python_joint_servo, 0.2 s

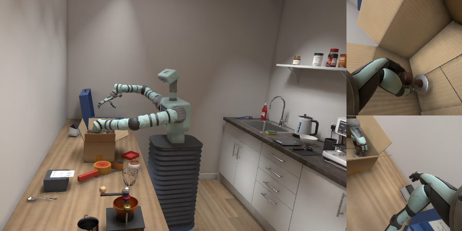R joints 69 95 -53 109 107 -69 46, 503 -358 279, -1 1 -100, 98 18 0, 81, tips 13 -31 89, 18 110 90, 4 110 91. L joints 82 22 -77 50 109 -47 -25, 628 -25 73, 18 5 -98, -31 95 0, 26, tips 13 -19 104, 17 -58 106, 3 -56 105. Torso joints 267. Base. Camera 635 1809 733, -31 -92 -21, -95 30 9
right.servo_j([1.210, 1.665, -0.933, 1.905, 1.867, -1.210, 0.798])
right.gripper.move(0.081)
right.move_thumb(0.013, -0.031, 0.089)
right.move_index(0.018, 0.110, 0.090)
right.move_middle(0.004, 0.110, 0.091)
left.servo_j([1.434, 0.376, -1.349, 0.881, 1.905, -0.827, -0.439])
left.gripper.move(0.026)
left.move_thumb(0.013, -0.019, 0.104)
left.move_index(0.017, -0.058, 0.106)
left.move_middle(0.003, -0.056, 0.105)
torso.move(0.267)
base.move(0.000, 0.000, 0.000)

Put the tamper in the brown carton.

right.move_thumb(0.012, -0.031, 0.089)
right.move_index(0.018, 0.110, 0.089)
left.servo_j([1.435, 0.377, -1.350, 0.883, 1.905, -0.828, -0.437])
left.gripper.move(0.028)
left.move_thumb(0.014, -0.019, 0.104)
left.move_index(0.017, -0.059, 0.106)
left.move_middle(0.003, -0.058, 0.105)
